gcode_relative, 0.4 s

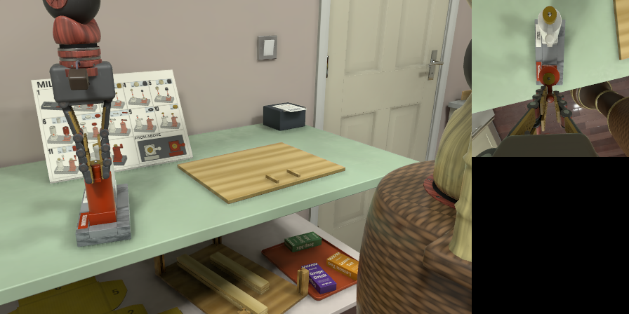R 493 433 1009, 0 0 -100, -30 -95 0, 14. Camera -176 615 1253, 77 -55 -33, -59 -81 -2

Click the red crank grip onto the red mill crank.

G91 G1 X0.6 Y0.3 Z0.0 A0.0 B0.0 C0.0 S27.8
